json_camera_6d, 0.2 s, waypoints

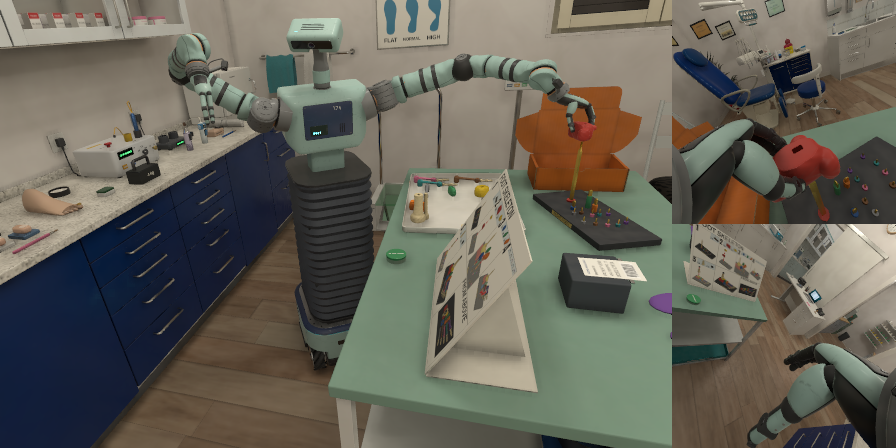R -351 -300 1148, 8 90 44, 25 41 -88, 81, tips 13 -10 103, 18 89 104, 3 90 105. L 754 -296 1256, 9 100 1, -100 9 0, 33, tips 12 -14 105, 18 -61 105, 3 -59 106. Base. Camera 600, -8 -90 -44
{"right": {"position": [-0.351, -0.300, 1.148], "rotation": [0.965, -0.179, 0.190, 0.248, 0.406, -0.879], "gripper": 0.081, "thumb": [0.013, -0.010, 0.103], "index": [0.018, 0.089, 0.104], "middle": [0.003, 0.090, 0.105]}, "left": {"position": [0.754, -0.296, 1.256], "rotation": [0.003, 0.006, -1.000, -0.996, 0.092, -0.003], "gripper": 0.033, "thumb": [0.012, -0.014, 0.105], "index": [0.018, -0.061, 0.105], "middle": [0.003, -0.059, 0.106]}, "base": [0.000, 0.000, 0.000]}

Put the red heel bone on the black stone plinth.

{"right": {"position": [-0.352, -0.301, 1.148], "rotation": [0.965, -0.181, 0.189, 0.248, 0.406, -0.879], "gripper": 0.081, "thumb": [0.013, -0.010, 0.103], "index": [0.018, 0.089, 0.104], "middle": [0.003, 0.090, 0.105]}, "left": {"position": [0.752, -0.292, 1.257], "rotation": [0.003, 0.006, -1.000, -0.996, 0.091, -0.003], "gripper": 0.018, "thumb": [0.015, -0.044, 0.095], "index": [0.017, -0.041, 0.099], "middle": [0.003, -0.047, 0.101]}, "base": [0.000, 0.000, 0.000]}
